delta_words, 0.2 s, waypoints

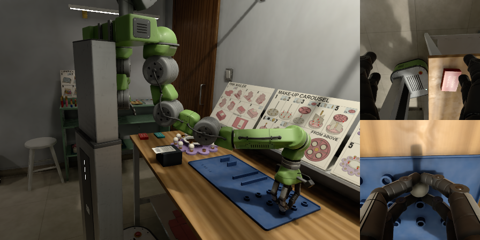R 404 490 726, 0 100 0, -90 0 -44, 0, tips 19 -5 145, 18 7 146, -18 10 147, -18 -13 147. L -395 388 1612, 0 100 0, 94 0 34, 126, tips 18 74 147, 18 -74 147, -18 -74 147, -18 74 147. Base. Camera 539, 1 25 97, 100 -4 0

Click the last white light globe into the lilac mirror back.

R left 1 up 27 away 3t499507497i500487493m500485493r500514493 L right 0 B500500500
